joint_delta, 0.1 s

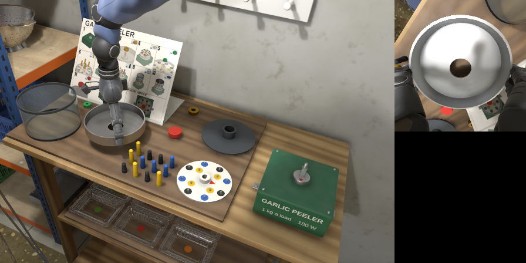R joints 87 7 -125 108 -57 -14 123, 550 75 79, 1 0 -100, 42 91 1, 152, tips 0 -108 166, 15 108 166, -15 108 166. Torso joints 916. Camera 114 -702 752, 57 53 -63, 72 -69 7

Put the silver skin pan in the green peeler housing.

R533534507531491519493500t500516508i500488507m500487507 T503
